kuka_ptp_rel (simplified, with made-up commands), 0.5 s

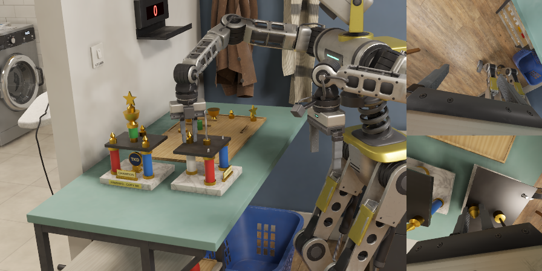R joints 103 21 -121 72 -69 70 141, 538 -135 145, 0 0 -100, -99 13 0, 23. L joints 122 88 -111 128 97 -98 40, 308 350 229, 0 0 -100, 0 -100 0, 110. Torso joints 414. Base. Camera 937 1616 793, -23 -91 -34, -96 26 -5

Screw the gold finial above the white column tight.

R: PTP_REL {A1 -0.68, A2 0.33, A3 1.25, A4 -0.07, A5 -1.05, A6 0.74, A7 -11.23}
R: GRIP(37.9)
